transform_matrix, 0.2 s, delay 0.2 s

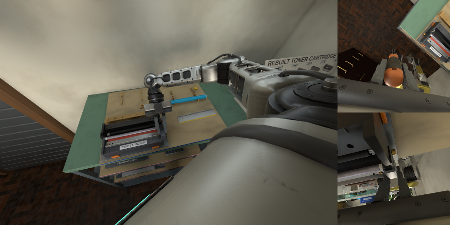R 307 -170 81, -70 31 -64, -40 -92 -1, 19. L 336 250 371, 0 0 -100, 0 -100 0, 33. Base. Head -38 51. Camera 99 -46 502, 50 -38 -78, -61 -79 0
right matrix: 0.586 -0.402 -0.703 0.307 -0.253 -0.916 0.313 -0.170 -0.770 -0.005 -0.638 0.081; gripper: 0.019
left matrix: 1.000 0.005 -0.002 0.336 0.005 -1.000 0.002 0.250 -0.002 -0.002 -1.000 0.371; gripper: 0.033
base: 0.000 0.000 0.000
head: -0.656 0.894

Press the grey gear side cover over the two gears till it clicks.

right matrix: 0.589 -0.404 -0.700 0.305 -0.257 -0.915 0.312 -0.169 -0.766 -0.003 -0.642 0.071; gripper: 0.000
left matrix: 1.000 0.005 -0.003 0.336 0.005 -1.000 0.003 0.249 -0.003 -0.003 -1.000 0.371; gripper: 0.000
